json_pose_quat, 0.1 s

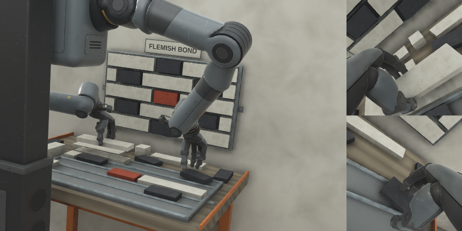R 376 -345 63, -7 0 -100, 98 -20 -7, 53, tips 17 12 124, 27 82 125, 6 82 125, -13 40 67. L 416 22 76, 4 0 -100, -100 0 -4, 48, tips 17 -16 124, 27 -81 125, 6 -81 125, -14 -43 56. Base. Camera -889 -742 489, 92 35 -19, 37 -92 10
{"right": {"position": [0.376, -0.345, 0.063], "rotation": [0.025, -0.775, -0.631, 0.027], "gripper": 0.053, "thumb": [0.017, 0.012, 0.124], "index": [0.027, 0.082, 0.125], "middle": [0.006, 0.082, 0.125], "ring": [-0.013, 0.040, 0.067]}, "left": {"position": [0.416, 0.022, 0.076], "rotation": [0.014, -0.709, 0.705, -0.014], "gripper": 0.048, "thumb": [0.017, -0.016, 0.124], "index": [0.027, -0.081, 0.125], "middle": [0.006, -0.081, 0.125], "ring": [-0.014, -0.043, 0.056]}, "base": [0.000, 0.000, 0.000]}

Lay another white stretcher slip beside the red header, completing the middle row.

{"right": {"position": [0.395, -0.357, 0.065], "rotation": [0.005, -0.805, -0.593, 0.008], "gripper": 0.057, "thumb": [0.017, 0.010, 0.124], "index": [0.027, 0.084, 0.125], "middle": [0.006, 0.084, 0.125], "ring": [-0.013, 0.041, 0.066]}, "left": {"position": [0.357, 0.028, 0.072], "rotation": [0.026, -0.702, 0.711, -0.023], "gripper": 0.033, "thumb": [0.019, -0.040, 0.119], "index": [0.026, -0.069, 0.124], "middle": [0.006, -0.069, 0.122], "ring": [-0.013, -0.043, 0.056]}}
